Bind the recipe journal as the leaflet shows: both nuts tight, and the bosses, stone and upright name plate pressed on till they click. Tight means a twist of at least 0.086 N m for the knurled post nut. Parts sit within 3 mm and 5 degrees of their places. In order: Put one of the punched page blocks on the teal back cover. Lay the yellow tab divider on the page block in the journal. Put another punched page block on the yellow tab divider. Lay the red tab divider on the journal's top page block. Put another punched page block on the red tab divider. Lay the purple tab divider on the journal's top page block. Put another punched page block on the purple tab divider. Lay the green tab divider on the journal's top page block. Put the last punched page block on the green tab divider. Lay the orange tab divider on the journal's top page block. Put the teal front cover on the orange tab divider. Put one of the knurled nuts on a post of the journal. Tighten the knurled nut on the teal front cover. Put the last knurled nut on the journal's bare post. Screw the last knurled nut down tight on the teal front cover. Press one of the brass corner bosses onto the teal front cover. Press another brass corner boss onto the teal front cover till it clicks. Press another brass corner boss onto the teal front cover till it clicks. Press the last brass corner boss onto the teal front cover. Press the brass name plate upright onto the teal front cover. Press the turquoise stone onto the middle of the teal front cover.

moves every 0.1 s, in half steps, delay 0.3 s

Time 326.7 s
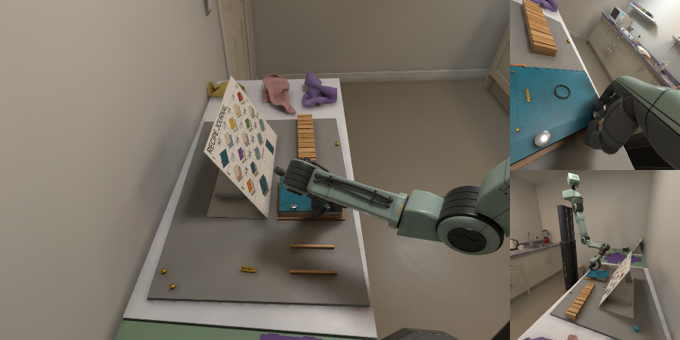C542 R538691417503600502581497559013t522534629i523579630m508552585r487548575e587624349

R502500501502422501500m500500501
R499500502502428501500
R499500504502432501500
R500500503500440503500
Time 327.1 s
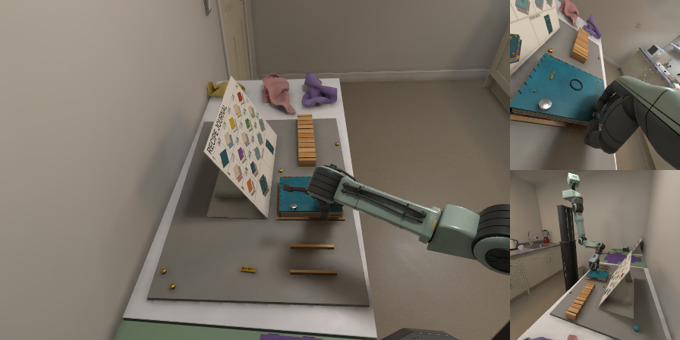C542 R539691417502600502537497593012t522534629i523578630m508553589r487549579e602629339

R502500501500448503500
R502500501502450501500
R499500502502456501500
R500500500500474503500
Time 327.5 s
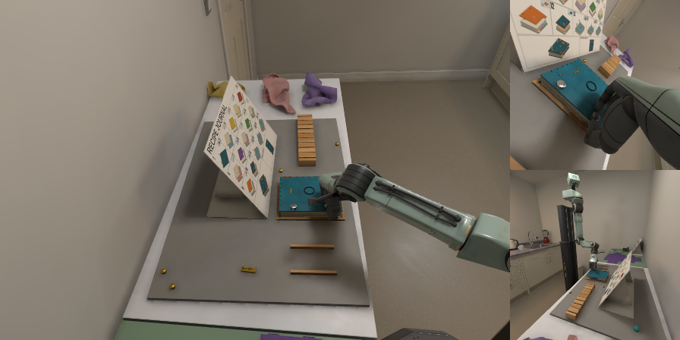C542 R538691418501600502486498599011t522535629i523578630m508552590r487549579e613630333

hold
R500500500
hold
Rt500502500i500499500
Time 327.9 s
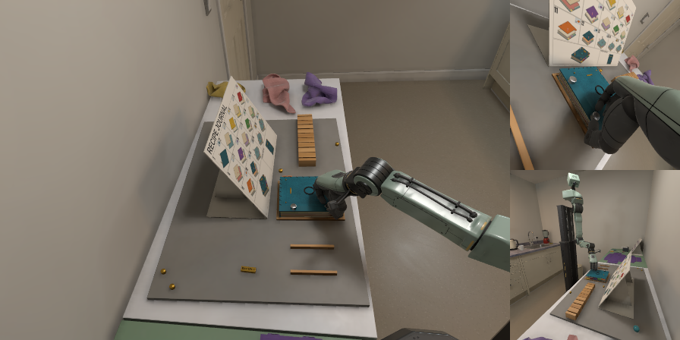C542 R538691418499600503457497590011t522535629i523578630m508552590r487549579e616630330

R500500500t500504500i500496500
Rt500504500
R500500497t500503500i501496500
R500500497500504500500t500497500i501496500
R500500500500524500500t500497500i501496501
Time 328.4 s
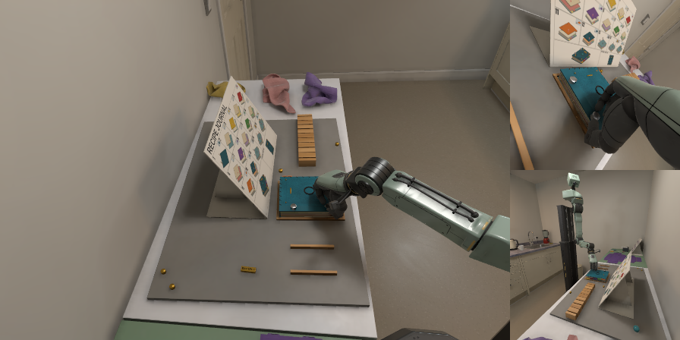C542 R538691418499600503457497590009t522536629i523577630m508552590r487549579e616630330

R500500500500542500500t500498500i499500500
R500500497500550500500t501509496i501493496m500500498r500500498
R500500497500554500500t502518492i503486491m500499496r500500496
R501500498500558497500t502522489i504481488
